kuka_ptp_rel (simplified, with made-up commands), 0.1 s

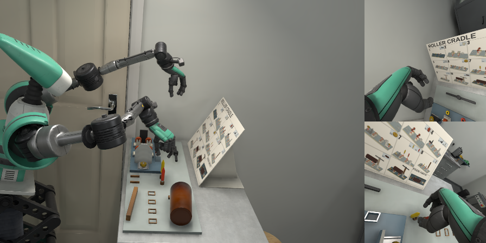R joints 131 42 -108 106 74 -91 98, 567 -179 974, 0 0 -100, 79 -61 0, 16, tips 15 25 124, 15 69 125, 6 43 74, -10 40 66, -21 39 60. L joints 133 -13 -99 16 83 -91 49, 685 32 1163, 0 0 -100, -90 -43 0, 37, tips 15 -21 124, 24 -73 125, 6 -73 125, -10 -40 66, -22 -39 59. Torso joints 169. Base. Camera 31 -1465 1648, 40 85 -35, 92 -39 10

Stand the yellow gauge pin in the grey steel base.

R: PTP_REL {A1 -0.66, A2 0.27, A3 -0.33, A4 0.41, A5 -0.73, A6 0.47, A7 0.47}
R: GRIP(16.0)
L: PTP_REL {A1 -0.04, A2 -0.19, A3 -0.01, A4 -0.35, A5 -0.01, A6 0.03, A7 -0.16}
L: GRIP(37.3)
